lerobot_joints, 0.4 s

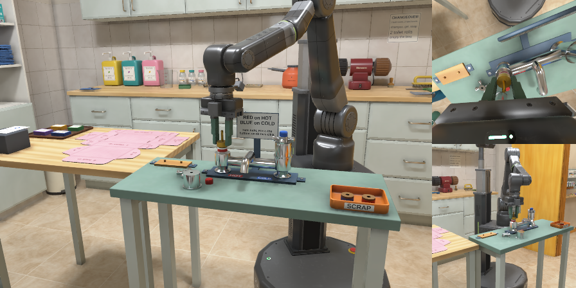R joints 54 31 77 0 72 165, 307 -448 920, 0 -1 -100, 63 78 0, 30. Torso joints 328. Camera 1239 -562 1175, -96 10 -27, 11 99 -3
{"j1.pos": 53.7, "j2.pos": 30.9, "j3.pos": 77.0, "j4.pos": -0.1, "j5.pos": 71.7, "j6.pos": 165.3, "grip.pos": 27, "t1.pos": 327.9}

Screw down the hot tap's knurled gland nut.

{"j1.pos": 53.8, "j2.pos": 30.9, "j3.pos": 77.1, "j4.pos": -0.1, "j5.pos": 71.7, "j6.pos": 160.3, "grip.pos": 36, "t1.pos": 327.9}
